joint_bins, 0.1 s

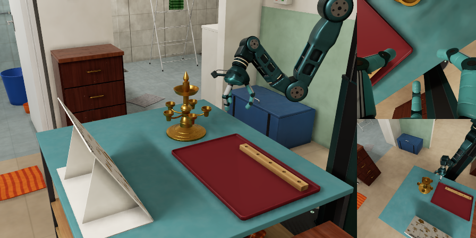R joints 10 13 127 32 -107 150, 439 -4 136, 2 3 -100, -78 -63 -3, 83, tips 0 -50 152, 43 25 152, -43 25 152. Torso joints 722. Base. Camera 809 1338 677, -9 -91 -40, -99 11 -1

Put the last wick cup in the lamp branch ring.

115 121 132 129 129 124 144 128 128 128 128 128 128 128 128 128 128 128 128 128
